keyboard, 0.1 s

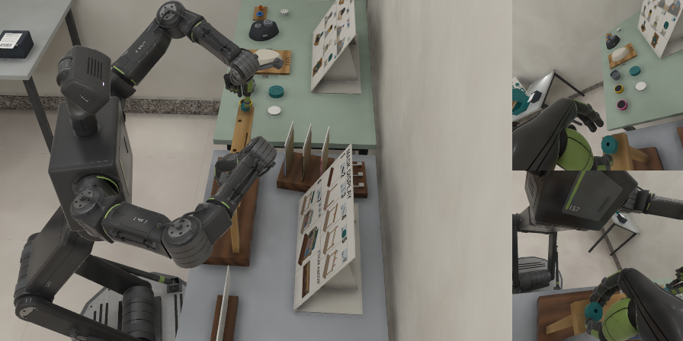R -112 1199 1136, -1 100 2, -71 -2 71, 22, tips 16 28 124, 24 64 125, 6 65 126, -10 43 56, -22 42 51. L -78 1184 1507, 0 100 0, 26 0 -97, 42, tips 15 -18 125, 24 -76 126, 7 -75 125, -10 -40 66, -22 -39 60. Base. Camera 1508, -3 71 71, 100 4 0

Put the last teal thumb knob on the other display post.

R> f2 x15
